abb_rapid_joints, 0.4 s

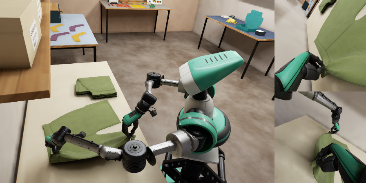R joints 93 7 -77 112 -122 81 -113, 366 184 966, -10 11 -99, 79 61 -1, 0, tips 19 45 122, 26 56 126, 6 51 123, -10 43 56, -22 42 51. L joints 102 48 -97 54 109 -52 -49, 698 372 892, 13 21 -97, -72 70 5, 0, tips 18 -50 120, 25 -59 126, 5 -45 120, -10 -43 56, -22 -42 51. Torso joints 198. Base. Camera 177 905 1748, 20 -81 -56, -95 -30 9
T_ROB_R: MoveAbsJ [93.2,7.5,-77.1,111.5,-122.0,81.2,-112.8], vmax, fine, tool0;
T_ROB_R: g_MoveTo 0.0;
T_ROB_R: Set_thumb [18.8,45.3,122.3];
T_ROB_R: Set_index [25.8,56.1,125.8];
T_ROB_R: Set_middle [6.3,51.2,122.8];
T_ROB_R: Set_ring [-10.4,43.1,55.8];
T_ROB_R: Set_little [-21.9,42.0,51.1];
T_ROB_L: MoveAbsJ [101.6,48.2,-96.9,54.4,108.5,-51.5,-48.7], vmax, fine, tool0;
T_ROB_L: g_MoveTo 0.0;
T_ROB_L: Set_thumb [18.2,-49.8,120.5];
T_ROB_L: Set_index [25.1,-59.2,126.2];
T_ROB_L: Set_middle [5.0,-45.0,120.1];
T_ROB_L: Set_ring [-10.1,-43.2,55.9];
T_ROB_L: Set_little [-21.9,-41.6,50.8];
Set_torso [198.3];
Set_base [0.0,0.0,0.0];

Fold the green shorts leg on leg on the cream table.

T_ROB_R: MoveAbsJ [93.9,11.8,-72.5,111.7,-116.6,81.2,-115.7], vmax, fine, tool0;
T_ROB_R: g_MoveTo 0.5;
T_ROB_R: Set_thumb [21.5,80.8,98.9];
T_ROB_R: Set_index [19.1,33.7,115.1];
T_ROB_R: Set_middle [4.2,35.8,113.1];
T_ROB_R: Set_ring [-10.6,42.8,55.9];
T_ROB_R: Set_little [-21.4,41.7,51.4];
T_ROB_L: MoveAbsJ [104.1,46.2,-98.9,54.4,106.4,-52.6,-47.1], vmax, fine, tool0;
T_ROB_L: Set_thumb [21.3,-80.5,99.5];
T_ROB_L: Set_index [19.1,-33.3,114.7];
T_ROB_L: Set_middle [4.9,-36.2,113.8];
T_ROB_L: Set_ring [-10.2,-43.5,55.8];
T_ROB_L: Set_little [-21.5,-41.6,50.8];
Set_base [0.0,-0.1,0.0];
